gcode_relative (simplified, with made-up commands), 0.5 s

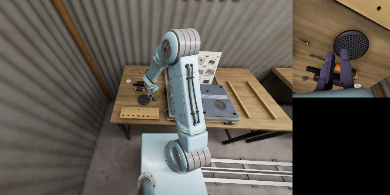R 469 162 98, 0 0 -100, -57 82 0, 12. Base. Head 0 55. Camera 12 186 740, 57 0 -82, 0 -100 0

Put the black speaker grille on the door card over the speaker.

G91 G1 X-4.1 Y18.2 Z-9.6 A0.3 B-0.1 C-3.2 S12.0
